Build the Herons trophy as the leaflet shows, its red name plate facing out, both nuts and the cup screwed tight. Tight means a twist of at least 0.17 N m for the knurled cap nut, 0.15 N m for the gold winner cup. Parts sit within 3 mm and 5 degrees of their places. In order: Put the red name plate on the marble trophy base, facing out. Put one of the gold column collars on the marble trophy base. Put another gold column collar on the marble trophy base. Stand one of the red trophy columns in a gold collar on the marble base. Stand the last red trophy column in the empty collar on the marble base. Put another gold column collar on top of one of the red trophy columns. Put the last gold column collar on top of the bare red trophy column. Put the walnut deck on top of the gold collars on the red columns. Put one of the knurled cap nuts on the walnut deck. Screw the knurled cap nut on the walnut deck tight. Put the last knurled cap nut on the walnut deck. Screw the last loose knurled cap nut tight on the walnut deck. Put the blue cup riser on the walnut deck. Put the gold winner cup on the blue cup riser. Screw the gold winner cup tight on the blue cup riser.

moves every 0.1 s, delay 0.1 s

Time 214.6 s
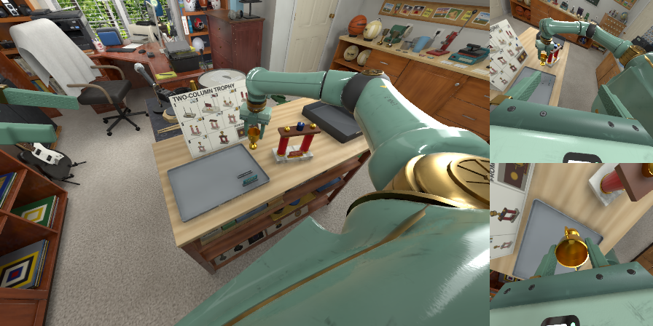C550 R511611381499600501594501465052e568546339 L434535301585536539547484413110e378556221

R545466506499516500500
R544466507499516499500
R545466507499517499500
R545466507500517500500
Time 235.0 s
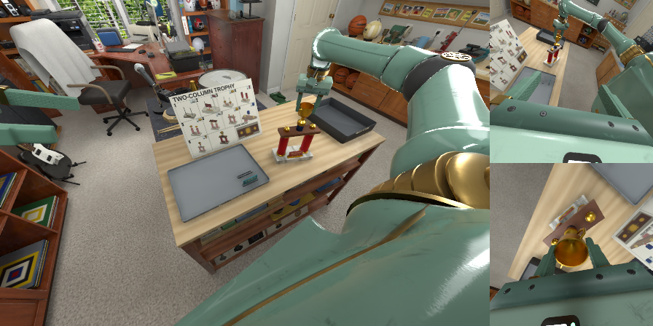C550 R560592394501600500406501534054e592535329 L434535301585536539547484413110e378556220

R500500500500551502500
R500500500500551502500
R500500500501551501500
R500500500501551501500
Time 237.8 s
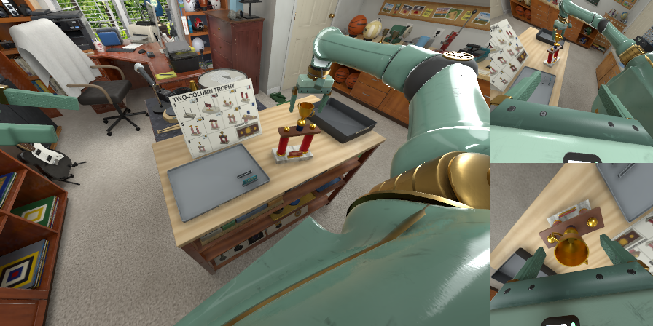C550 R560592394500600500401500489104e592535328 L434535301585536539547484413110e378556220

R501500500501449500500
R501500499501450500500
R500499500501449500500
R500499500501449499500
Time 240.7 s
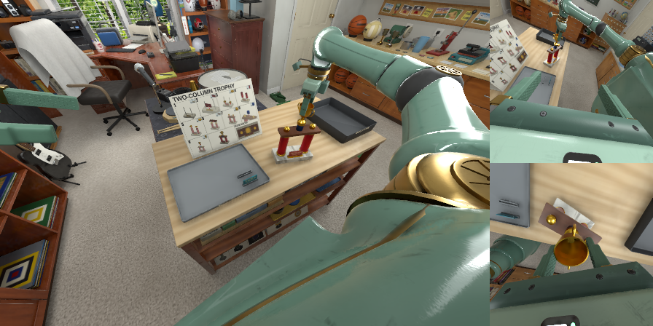C550 R560592394500600500557500582055e592541329 L434535301585536539547484413110e377556221

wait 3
R500499500500522500500
R500499500500544500500
R500499500499551500500
R501499500499551500500
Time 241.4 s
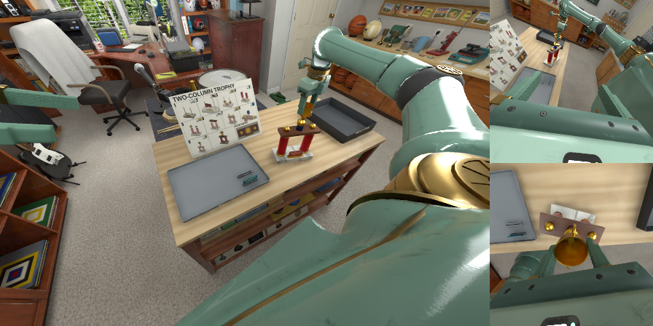C550 R560592394500600500586500551055e592540329 L434535301585536539547484413110e377556221

R501499500499551501500e501495499
R501499500500551501500
R501499500499551501500
R501499499499551501500
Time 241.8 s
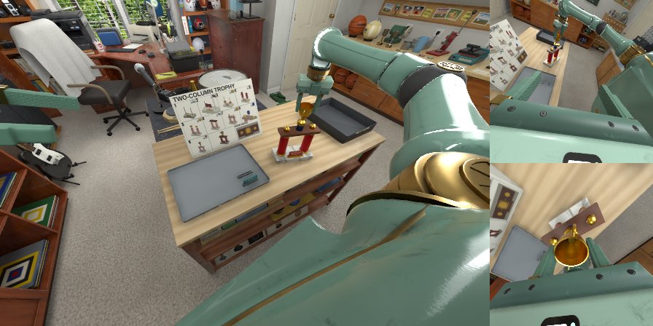C550 R560592394500600500597500475055e592539329 L434535301585536539547484413110e378556221

R501499500500551501500
R501499500500551501500
R501499499500551501500
R501499499500551501500e502495500
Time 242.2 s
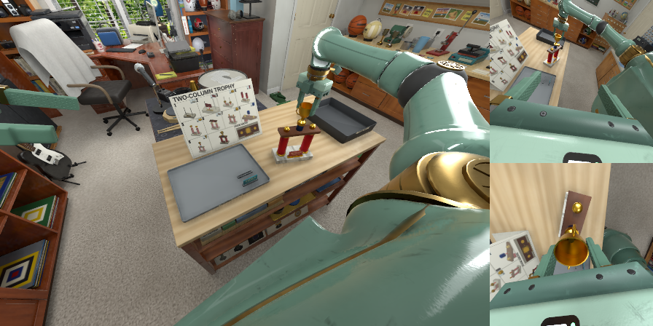C550 R560592394500600500551500414055e592539329 L434535301585536539547484413110e378556220

R501499499500551501500
R502499499499551500500
R502500499499551500500
R502500499499551501500
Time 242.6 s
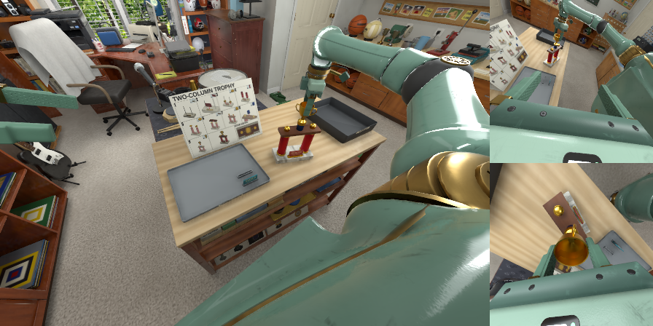C550 R560591394500600500476500403055e592537328 L434535300585536539547484413110e378556220

R501500499499551501500
R501500498499551501500
R501500498498551501500e500495500
R501500498498550501500
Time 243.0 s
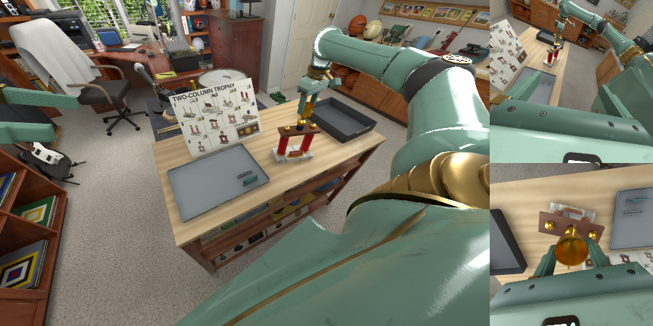C550 R560592394501600501414501449055e592536328 L434535300585536539547484413110e378556220

R501500498498551502500
R501500498499551502500
R500500498499551502500
R500500498499551502500
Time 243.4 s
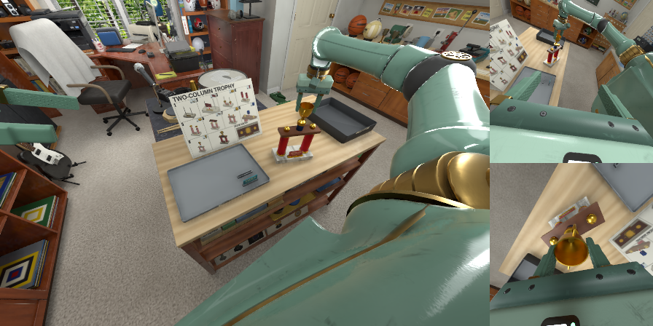C550 R560592394501600500403501524055e592535329 L434535301585536539547484413110e378556220

R500500499500551502500e502496499
R500500499500551501500
R500500499500551501500
R500500499500551501500
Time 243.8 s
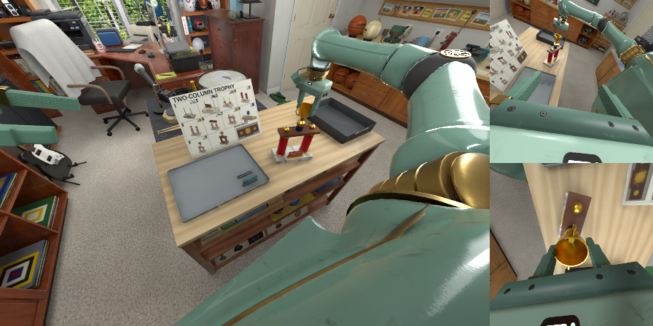C550 R560593394501600499449501586055e591534329 L434536301585536539547484413110e377556220

R500500499500551501500
R500500499500548501500
R500500499500529500500e501496499 Le499500500
R500500499500509500500
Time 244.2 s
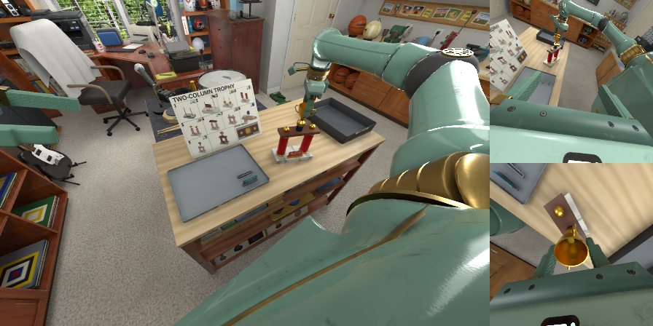C550 R560593394500600500518500598055e591534329 L434536301585536539547484413110e377556220

hold
hold
R500500499500500500540
R500500499500500500540
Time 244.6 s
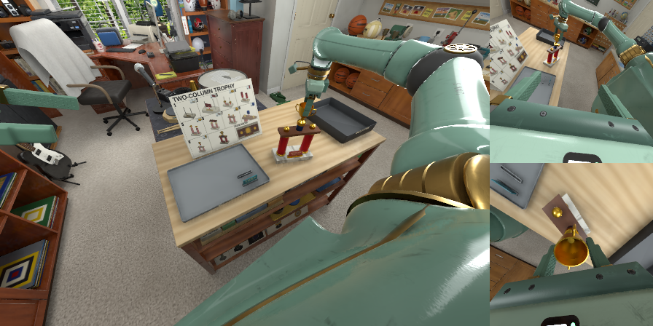C550 R560592394500600500521500598055e591532329 L434535301585536539547484413110e377556220

R500500499500499500540
R500499500500499500513
hold
hold
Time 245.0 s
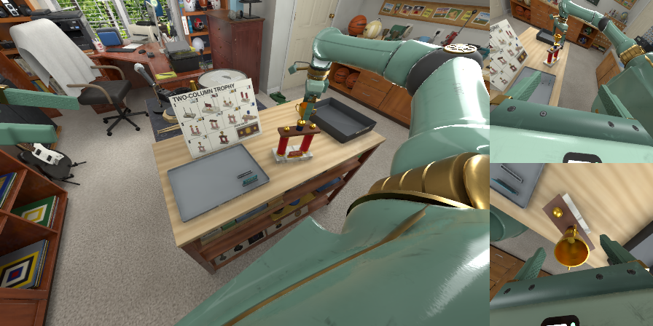C550 R560592394500600500521500598104e591532329 L434535301585536539547484413110e377556220

R500499499501497500500
R500499499501479500500
R501499500501459500500
R501500500501450500500
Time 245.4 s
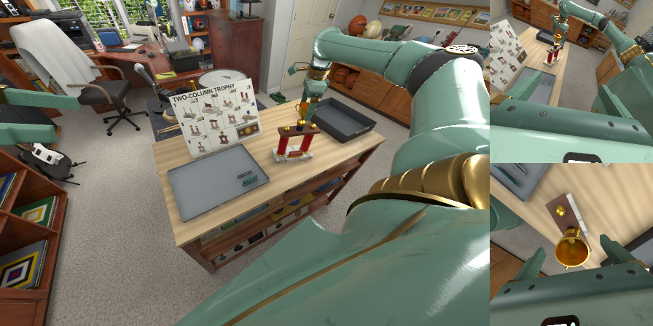C550 R560592394500600500498500600104e592533328 L434535301585536539547484413110e377556220

R500500499500449499500
R500500499500449499500
R500499500501450500500
R501499499501449500500e502500500
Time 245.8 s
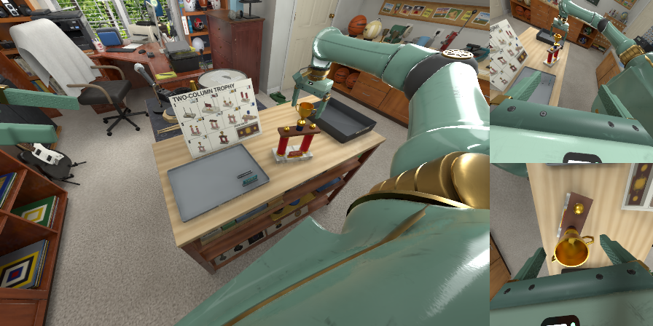C550 R560592394500600500428500570104e592534329 L434535301585536539547484413110e377556220

R501500499501449500500
R500500500501449500500
R500500500501449499500
R500499500501449499500
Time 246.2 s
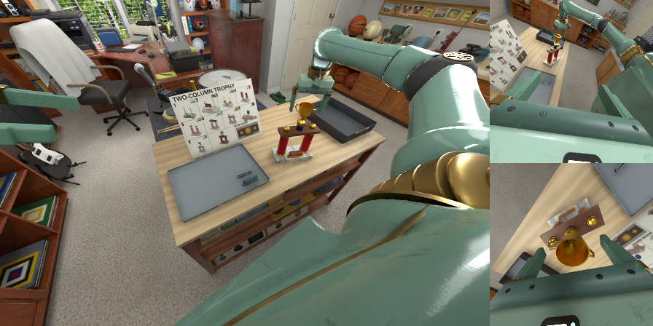C550 R560592394500600500400500498104e592535328 L434535301585536539547484413110e377556220

R500499499500449500500
R500499499500449500500
R500499500501449500500
R500500500501450500500e501499499
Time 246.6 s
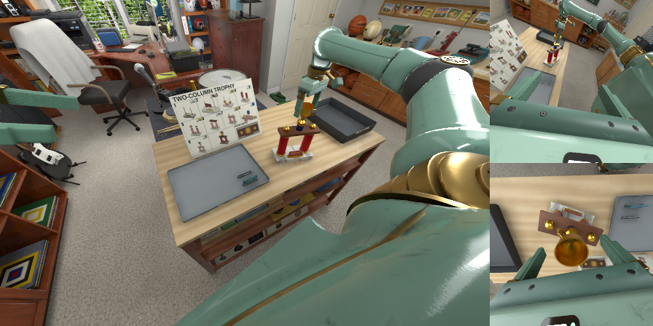C550 R560592394500600500431500428104e592537329 L434535301585536539547484413110e377556220

R500500499501449500500
R500499499501449500500
R501499500501450499500
R501499500501450499500
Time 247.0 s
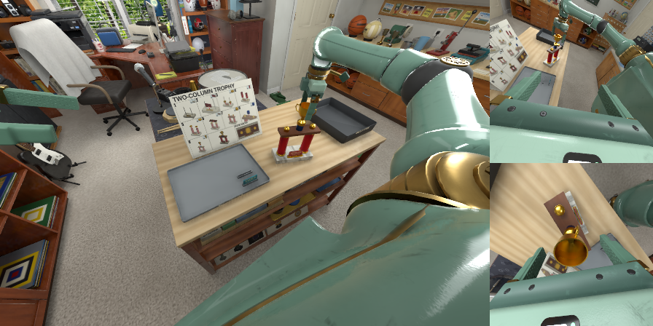C550 R560592394499600500501500400104e592537329 L434535301585536539547484413110e377556220

R500500500501449500500
R500500499501449500500
R500499499501449500500
R500499500501449500500
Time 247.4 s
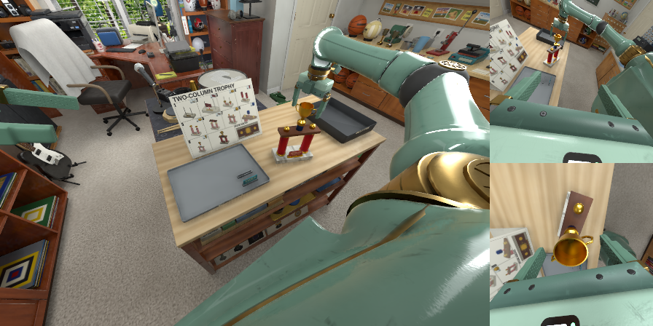C550 R560592394500600500572500430104e592539329 L434535301585536539547484413110e377556220

R500500500501449500500e500499500
R500500499501449500500
R500499499501449500500
R501499500501449499500
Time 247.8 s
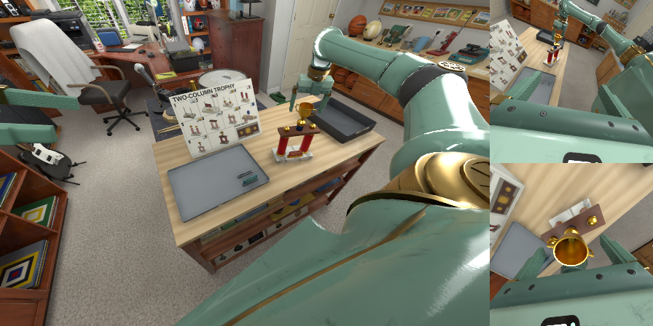C550 R560592394499600500600501501104e592539329 L434535301585536539547484413110e377556220

R501500500501449499500
R500500499501450500500
R500499499501453500500
R500499500500470500500
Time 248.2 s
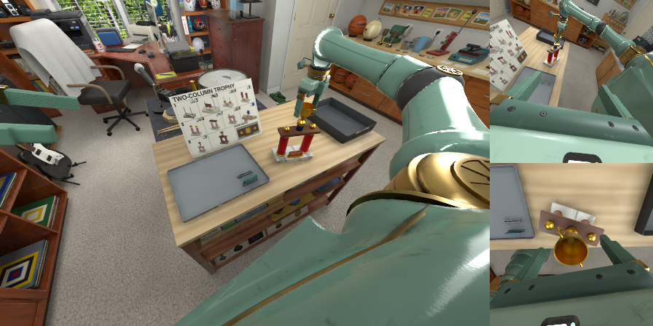C550 R560592394500600500570500571104e592541328 L434535301585536539547484413110e377556220

hold
hold
R501500499500501500460
R501500499500500500460
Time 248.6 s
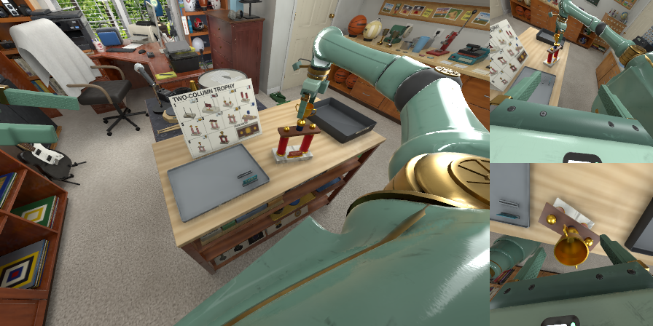C550 R560592394500600500557500582104e592541329 L434535301585536539547484413110e377556220

R500499499500500500460
R500499500500500500460
R500499500500500500460
R500500500500500500490
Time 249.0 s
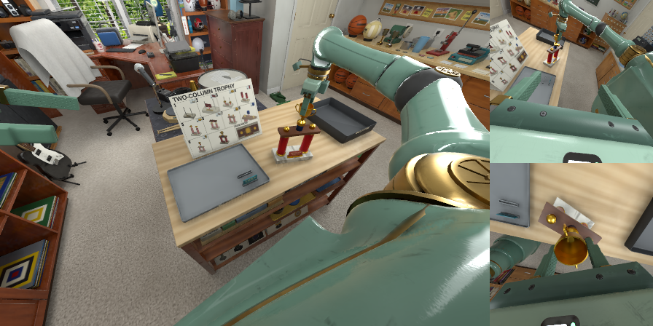C550 R560592394500600500557500582053e592541329 L434535301585536539547484413110e377556220

R500500500500500500490
R500500500500500500490
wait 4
R500500500500522500500
R500500500500544500500e501494500
R500500500500551500500
R500500500499551500500
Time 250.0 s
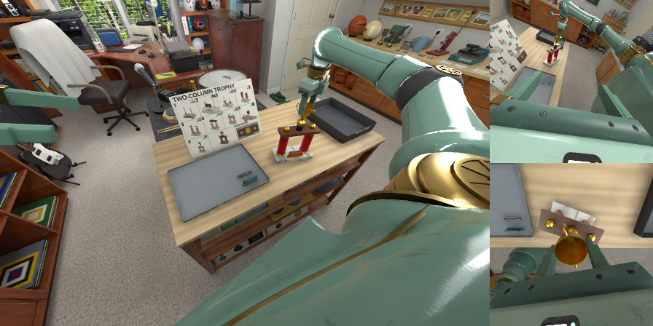C549 R560592394500600500581500559053e592540329 L434535301585536539547484413110e377556220

R500500500499551501500
R501500500499552501500
R501500500500551501500
R501500500500552501500
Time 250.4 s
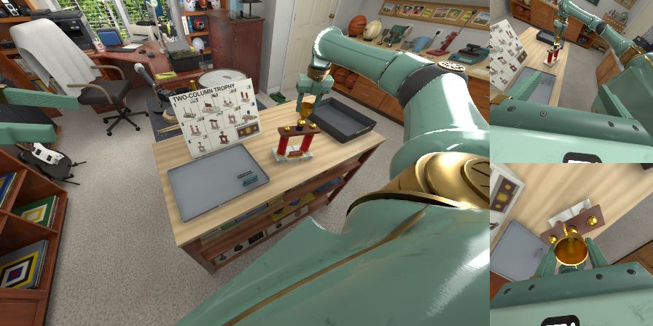C550 R560592394500600500599500485053e592539329 L434535301585536539547484413110e377556220

R501500500499551501500
R501500500499552501500
R502500500500552500500e501495500
R502500500499552500500
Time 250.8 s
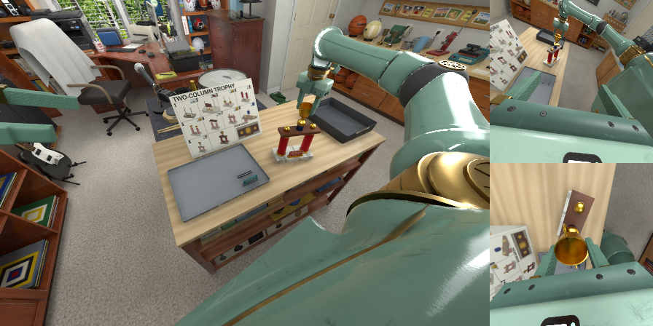C550 R560592394499600500559500419053e592538329 L434535301585536539547484413110e377556220

R502500500499552500500
R503500499499551500500
R503500499499551500500
R502500498498551500500
